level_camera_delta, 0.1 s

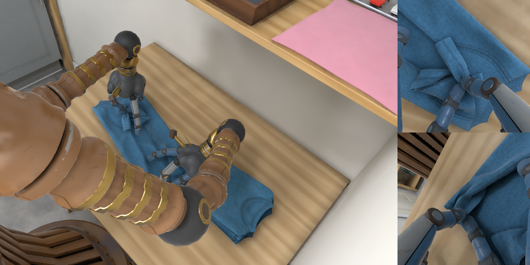R -38 922 506, -70 64 -31, 59 77 26, 0, tips 0 -9 180, 116 0 177, 0 9 180, -115 0 177. L -193 909 813, -9 99 -5, -88 -11 -47, 0, tips 0 7 180, 115 0 177, -1 -11 179, -121 0 175. Base. Camera 1756, 7 78 62, 100 -8 0

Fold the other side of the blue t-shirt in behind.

R502500502500500500500t500511494i500500500m500485491r500500500 L500500500500500500500t500489494i500500500m501515492r500500500 B500500500
